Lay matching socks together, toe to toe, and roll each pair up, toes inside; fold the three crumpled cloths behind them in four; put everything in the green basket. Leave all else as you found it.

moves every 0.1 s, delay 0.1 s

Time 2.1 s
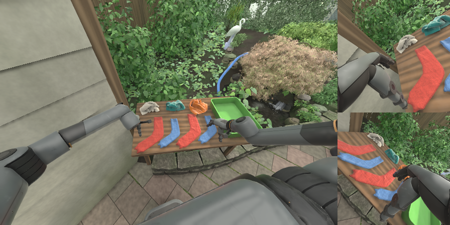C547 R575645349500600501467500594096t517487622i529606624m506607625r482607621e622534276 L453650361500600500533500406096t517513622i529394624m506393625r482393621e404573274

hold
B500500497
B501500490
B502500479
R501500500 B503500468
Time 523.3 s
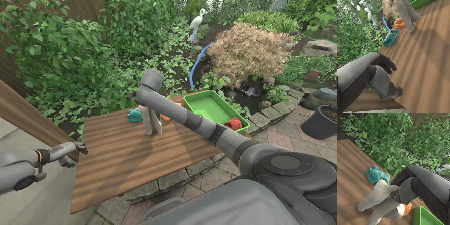C547 R473601367500600500459500591003t512540622i524557624m506562625r487556622e556596312 L393635304501600500465500406050t517487623i527420625m506420625r484420621e379523221

hold
hold
hold
hold
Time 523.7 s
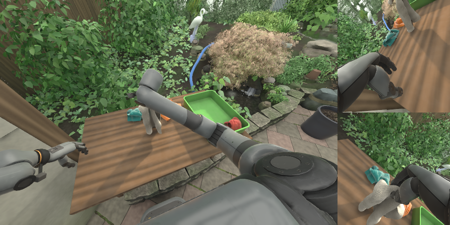C547 R473601367500600500459500591003t512540622i524557624m506562625r487556622e556596312 L393635304501600500465500406050t517487623i527420625m506420625r484420621e379523221

hold
hold
hold
hold
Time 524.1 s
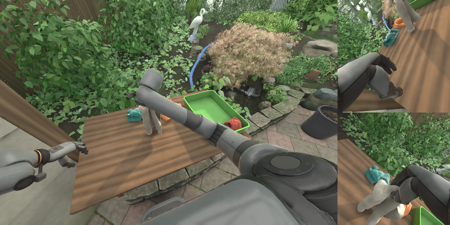C547 R473601367500600500459500591003t512540622i524557624m506562625r487556622e556596312 L393635304501600500465500406050t517487623i527420625m506420625r484420621e379523221

hold
hold
hold
hold
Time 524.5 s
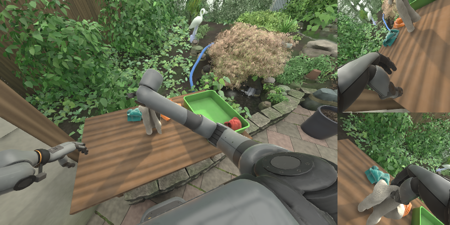C547 R473601367500600500459500591003t512540622i524557624m506562625r487556622e556596312 L393635304501600500465500406050t517487623i527420625m506420625r484420621e379523221

hold
hold
hold
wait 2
R500502497500501500500
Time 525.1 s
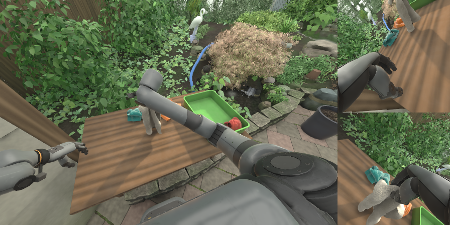C547 R473601367500600500459500591003t512540622i524557624m506562625r487556622e556596312 L393635304501600500465500406050t517487623i527420625m506420625r484420621e379523221

R500505494
R500508491499502500500
R501510489
R501511488500502500500
